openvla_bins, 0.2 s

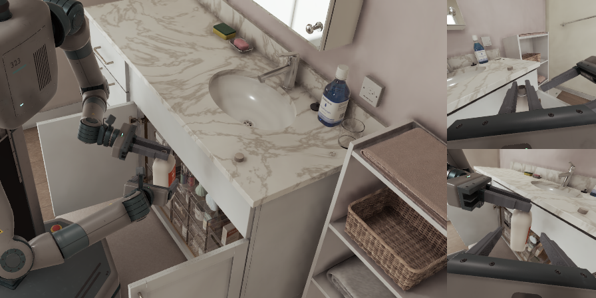R -211 99 1720, 14 -24 96, 98 19 -10, 105. L -190 14 1741, 96 29 7, -14 64 -76, 22. Camera 1950, 8 -75 -65

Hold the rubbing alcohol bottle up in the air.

129 125 139 128 128 128 209 128 128 128 128 128 128 28
